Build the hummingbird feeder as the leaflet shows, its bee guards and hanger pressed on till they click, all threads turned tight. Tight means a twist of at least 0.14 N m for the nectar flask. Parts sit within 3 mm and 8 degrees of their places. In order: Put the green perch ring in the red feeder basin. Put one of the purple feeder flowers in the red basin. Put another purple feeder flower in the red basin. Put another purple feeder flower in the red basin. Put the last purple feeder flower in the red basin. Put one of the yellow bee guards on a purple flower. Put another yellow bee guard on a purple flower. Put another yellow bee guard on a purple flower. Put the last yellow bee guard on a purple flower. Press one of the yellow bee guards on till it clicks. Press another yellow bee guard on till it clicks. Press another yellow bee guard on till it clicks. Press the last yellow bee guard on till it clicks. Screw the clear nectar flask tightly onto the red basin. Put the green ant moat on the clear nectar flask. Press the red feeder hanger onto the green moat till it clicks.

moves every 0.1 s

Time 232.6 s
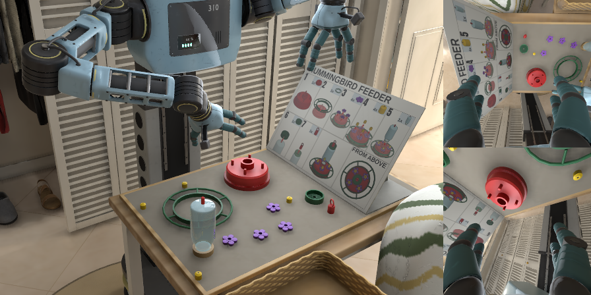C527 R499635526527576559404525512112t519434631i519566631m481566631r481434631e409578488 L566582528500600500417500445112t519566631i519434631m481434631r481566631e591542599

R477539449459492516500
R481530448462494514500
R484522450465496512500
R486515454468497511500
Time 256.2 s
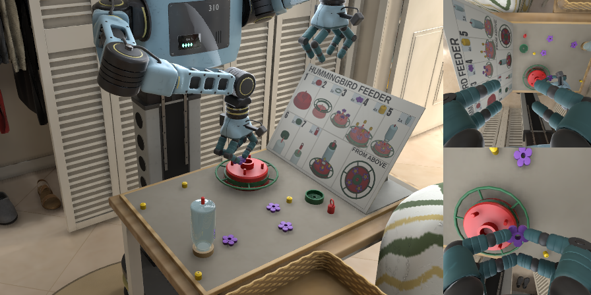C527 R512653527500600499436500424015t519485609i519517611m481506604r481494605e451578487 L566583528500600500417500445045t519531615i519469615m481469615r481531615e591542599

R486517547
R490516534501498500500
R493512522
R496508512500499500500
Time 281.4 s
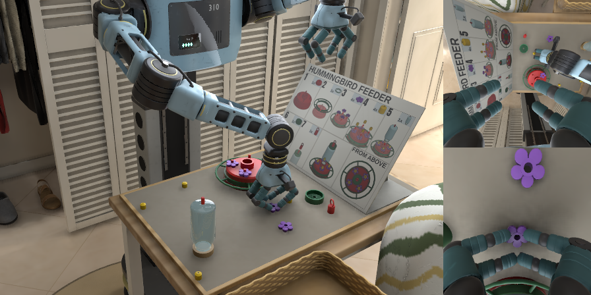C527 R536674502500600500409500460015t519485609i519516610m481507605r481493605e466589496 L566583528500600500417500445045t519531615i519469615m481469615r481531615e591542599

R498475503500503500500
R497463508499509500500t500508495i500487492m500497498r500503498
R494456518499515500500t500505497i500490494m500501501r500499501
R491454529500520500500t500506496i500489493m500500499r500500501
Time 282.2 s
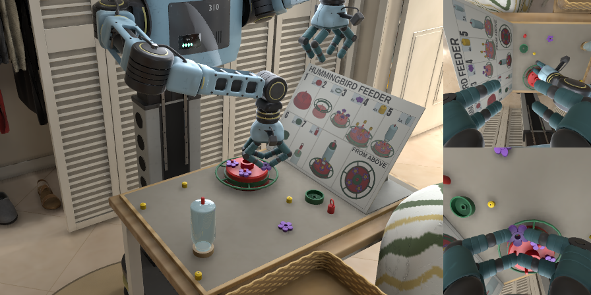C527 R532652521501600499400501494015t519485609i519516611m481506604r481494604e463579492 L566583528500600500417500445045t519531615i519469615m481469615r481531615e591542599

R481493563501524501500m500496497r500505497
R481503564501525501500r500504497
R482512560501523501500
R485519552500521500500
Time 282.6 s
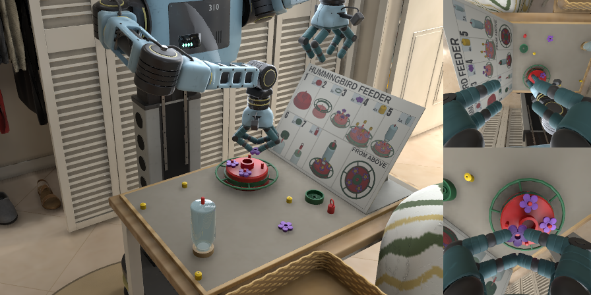C527 R527652540500600499402500520015t519485609i519516611m481506604r481494604e467580494 L566583528500600500417500445045t519531615i519469615m481469615r481531615e591542599

R488521541500518500500
R491519529500514500500
R493515518501509500500
R496509510t500506496i500488491m500501500r500499500
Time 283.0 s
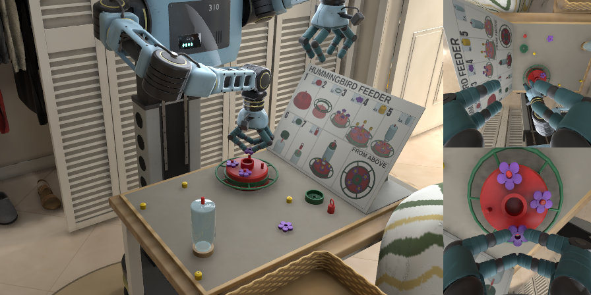C527 R525658549500600499406500534015t519485609i519516611m481506604r481494604e471585498 L566583528500600500417500445045t519531615i519469615m481469615r481531615e591542599

Rt500504498i500491494m500503502r500497502
hold
Rm500501501r500499501
R499501500i500490493
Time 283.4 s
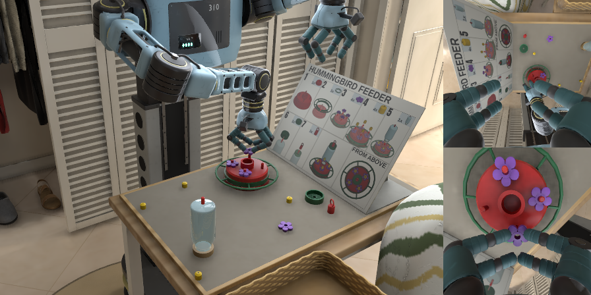C527 R524659550500600499406500535015t519485610i519516610m481508606r481492606e472586499 L566583528500600500417500445045t519531615i519469615m481469615r481531615e591542599

Rt500505497
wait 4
R498501499
hold
hold
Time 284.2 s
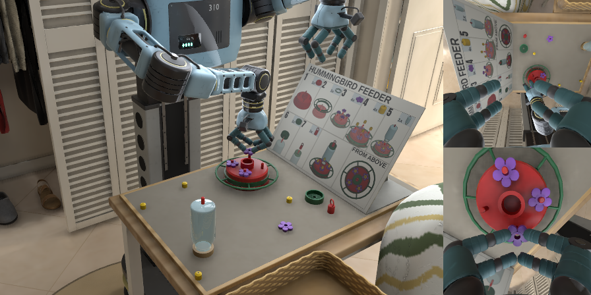C527 R524659550500600500406500535015t519485610i519516610m481508606r481492606e471586499 L566583528500600500417500445045t519531615i519469615m481469615r481531615e591542599

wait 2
R500502500
hold
R500504500
R499506500
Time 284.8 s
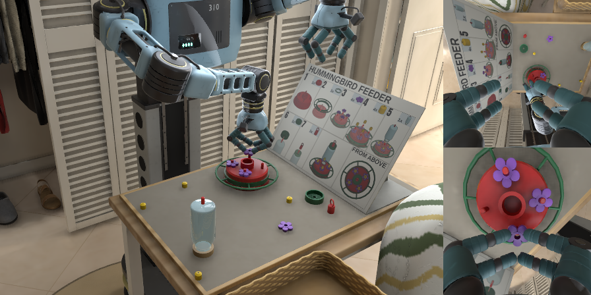C527 R525659550500600500406500535015t519485610i519516610m481508606r481492606e471586499 L566583528500600500417500445045t519531615i519469615m481469615r481531615e591542599

R499508500
R499509500
R499510500
R499510500t500505498i500493497m500497499r500502499
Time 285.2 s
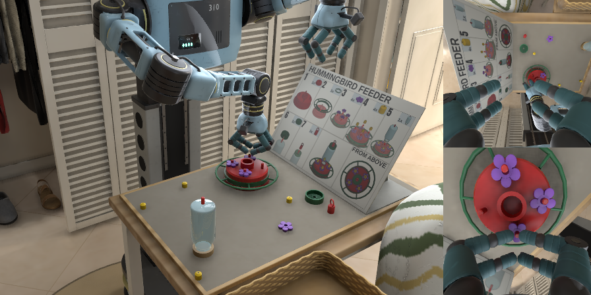C527 R525661550500600499406500535003t519489607i519509605m481508606r481492606e471587499 L566583528500600500417500445045t519531615i519469615m481469615r481531615e591542599

R499510500r500504499
R499508501t500499502i500504504m500503503r500497503
Ri500505505
Rt500498502
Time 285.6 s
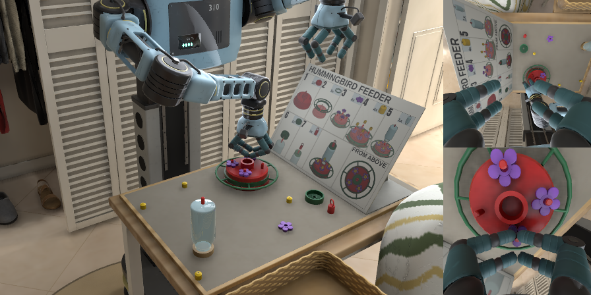C527 R525664550500600500406500535003t519490608i519509607m481509608r481491608e472589500 L566583528500600500417500445045t519531615i519469615m481469615r481531615e591542599

R499501500i500502502
hold
R499501500t500488501i500514501m500513501r500488501
Rt500486500i500519500m500514500r500486500
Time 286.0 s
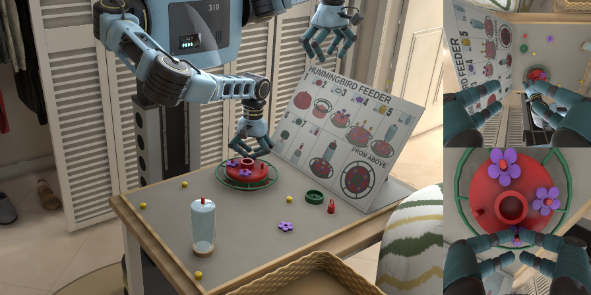C527 R525664550500600499406500535009t519487609i519513609m481513609r481487609e472589500 L566583528500600500417500445045t519531615i519469615m481469615r481531615e591542599

Rt500489500i500515500m500512500r500488500
Ri500507500
Ri500500501
Ri500499500
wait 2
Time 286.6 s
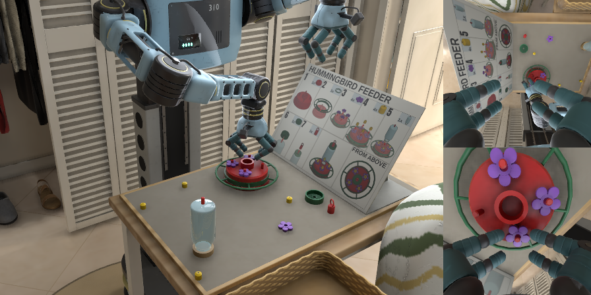C527 R525664550500600500406500535032t519476609i519525609m481525609r481475609e472589500 L566583528500600500417500445045t519531615i519469615m481469615r481531615e591542599

R499490500
R499480498
R503473489500503500500
R507473476500506500500
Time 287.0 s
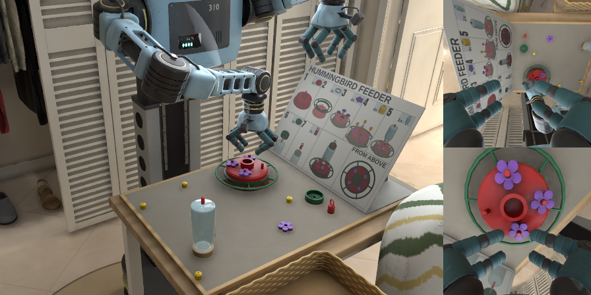C527 R525658548500600499407500536032t519476609i519524609m481525609r481475609e471586498 L566583528500600500417500445045t519531615i519469615m481469615r481531615e591542599

R513479460500509500500
R517486446500511500500
R520494438500513500500
R521499433500513500500
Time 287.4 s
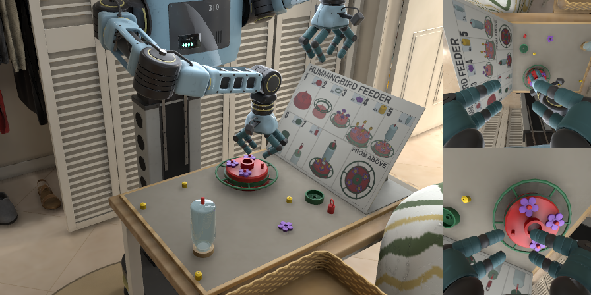C527 R530654532500600500412500547032t519476609i519524609m481525609r481475609e467583494 L566583528500600500417500445045t519531615i519469615m481469615r481531615e591542599

R521504432500514500500
R521508432500513499500
R521512433500513499500
R521515434499513499500
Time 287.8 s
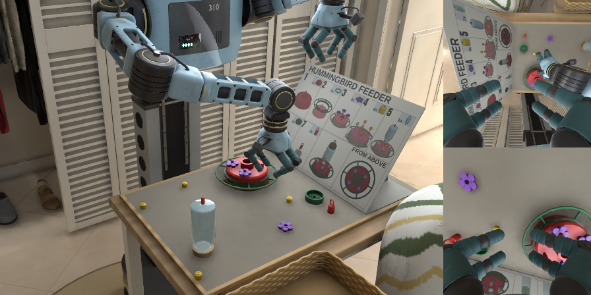C527 R537656510499600501419499559032t519476609i519524609m481525609r481475609e464583493 L566583528500600500417500445045t519531615i519469615m481469615r481531615e591542599

R521519435499514499500
R520523437499514499500
R518526443499513499500
R515526451499511500500
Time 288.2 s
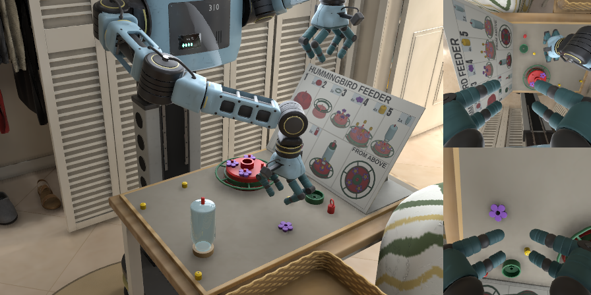C527 R542663490499600501429499570032t519476609i519524609m481525609r481475609e468586497 L566583528500600500417500445045t519531615i519469615m481469615r481531615e591542599

R511523463499508499500
R507518474499506499500
R504512486
hold
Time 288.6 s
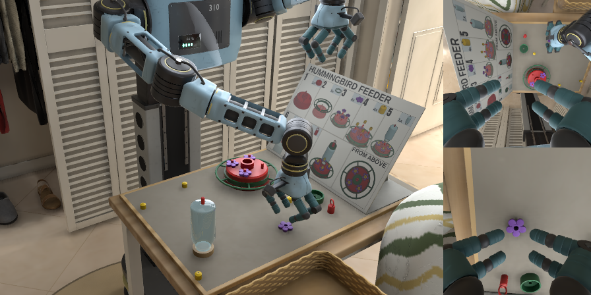C527 R545668482500600501434499575032t519476609i519524609m481525609r481475609e475590503 L566583528500600500417500445045t519531615i519469615m481469615r481531615e591542599

R500503498
R499502499499500500500
R499501500
hold
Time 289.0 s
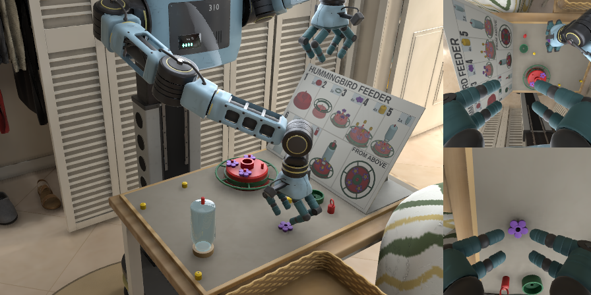C527 R545668481500600500434500575032t519476609i519524609m481525609r481475609e475590503 L566583528500600500417500445045t519531615i519469615m481469615r481531615e591542599

hold
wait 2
R498508502
R498515503
R498518503
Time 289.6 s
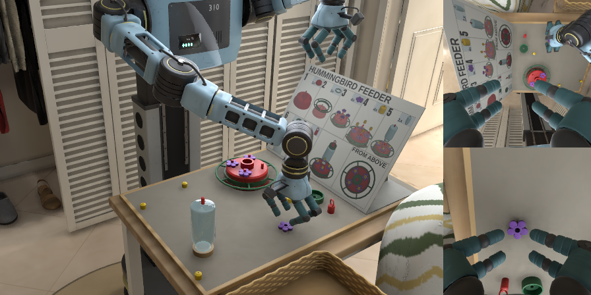C527 R545670482500600500434500575032t519476609i519524609m481525609r481475609e476591504 L566583528500600500417500445045t519531615i519469615m481469615r481531615e591542599

R499517501
R499513501
R499509501
hold
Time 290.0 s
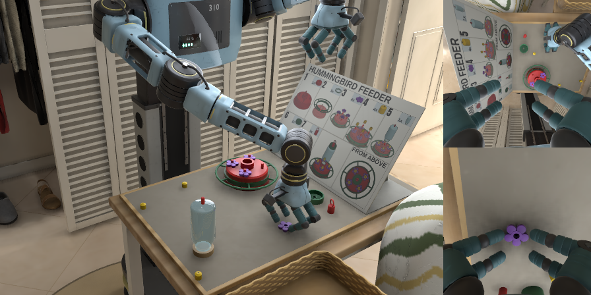C527 R545674482500600500434499575032t519476609i519524609m481525609r481475609e478593507 L566583528500600500417500445045t519531615i519469615m481469615r481531615e591542599

hold
hold
hold
Rt500512500i500488500m500488500r500512500
hold
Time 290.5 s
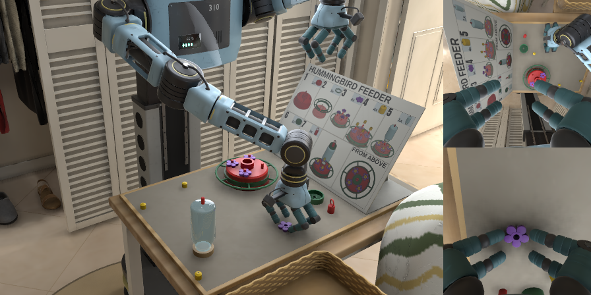C527 R545675482500600500434500575028t519478609i519522609m481523609r481477609e478593507 L566583528500600500417500445045t519531615i519469615m481469615r481531615e591542599

Rt500511500i500489500m500488500r500512500
Rt500501498i500496497m500498498r500502498
hold
Rt500505497i500492496m500497498r500503498
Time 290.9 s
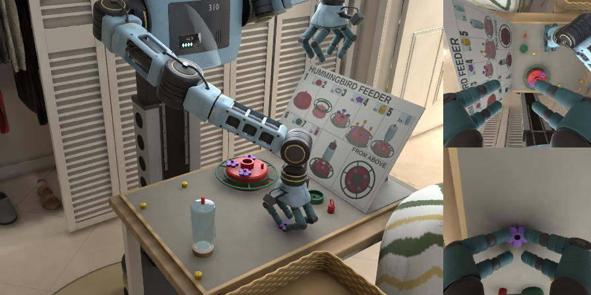C527 R545675482500600500434500575016t519484609i519516609m481514608r481486608e478593507 L566583528500600500417500445045t519531615i519469615m481469615r481531615e591542599

Rm500495498r500505498
Rt500507498i500492497
Rt500507497i500491496m500496498r500504498
Rt500507496i500490495
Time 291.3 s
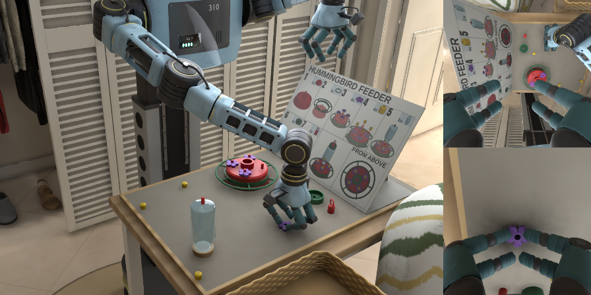C527 R545674482500600500434500575015t519485610i519516610m481510606r481490606e478593507 L566583528500600500417500445045t519531615i519469615m481469615r481531615e591542599

Ri500489494m500498498r500502498
R498497500m500498499r500502499
R498488500t500508495i500488493m500498499r500502499
R498475503500503499500m500498499r500502499
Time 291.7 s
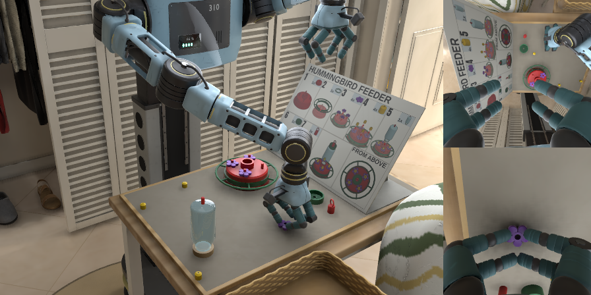C527 R545673482500600500434500575015t519485610i519517610m481507605r481493605e477593506 L566583528500600500417500445045t519531615i519469615m481469615r481531615e591542599

R497463509500509499500m500499500r500501500
R494459521500515500500t500506496i500490494m500501501r500499501
R490459534500520500500t500507496i500489493m500500501r500500501
R487465547500522500500t500508495i500487492m500499499r500501499
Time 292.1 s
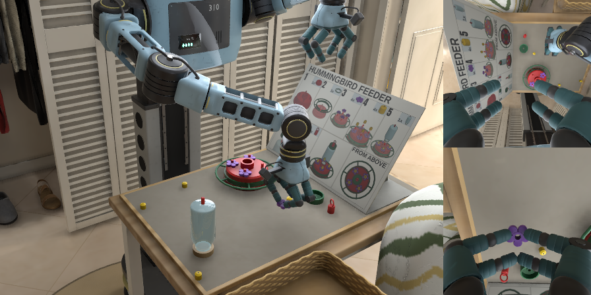C527 R544660489501600499446501584015t519485610i519517610m481507606r481493606e471586498 L566583528500600500417500445045t519531615i519469615m481469615r481531615e591542599

R485473556500523500500i500486491m500497498r500503498
R483482562501524500500t500509494i500485490m500496497r500504497
R483489565501525500500t500510493i500484489m500496497r500504497
R483496565501525501500
